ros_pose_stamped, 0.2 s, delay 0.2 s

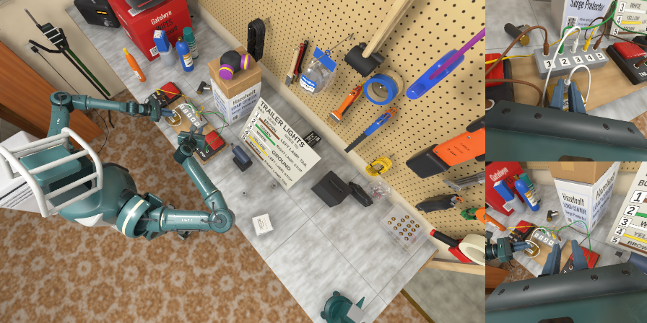R 486 -172 276, 77 30 -57, 35 -94 -2, 22. L 561 101 74, 57 -63 -54, -74 -67 0, 10. Base. Camera 163 -601 1274, 28 16 -95, 51 -86 0
right_pose: {position: {x: 0.4862, y: -0.1719, z: 0.2762}, orientation: {x: -0.872, y: -0.151, z: -0.456, w: 0.092}}
right_gripper: {position: 0.0216}
left_pose: {position: {x: 0.5609, y: 0.1013, z: 0.0741}, orientation: {x: 0.800, y: -0.356, z: 0.440, w: 0.196}}
left_gripper: {position: 0.0102}
base: {forward: 0.0000, left: 0.0000, turn_left: 0.000}

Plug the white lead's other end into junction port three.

right_pose: {position: {x: 0.4866, y: -0.1719, z: 0.2759}, orientation: {x: -0.873, y: -0.151, z: -0.455, w: 0.092}}
left_pose: {position: {x: 0.5610, y: 0.1012, z: 0.0622}, orientation: {x: 0.802, y: -0.357, z: 0.437, w: 0.195}}
left_gripper: {position: 0.0000}
base: {forward: 0.0001, left: -0.0002, turn_left: 0.000}
